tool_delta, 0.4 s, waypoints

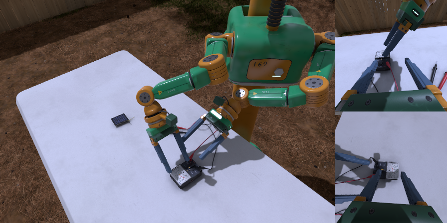R -11 629 414, 34 81 -47, -81 1 -58, 57. L 42 629 473, -74 41 -54, -59 0 81, 80. Camera 693, -5 70 71, 100 7 0

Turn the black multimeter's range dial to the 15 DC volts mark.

R491505512 L498500510499500500500
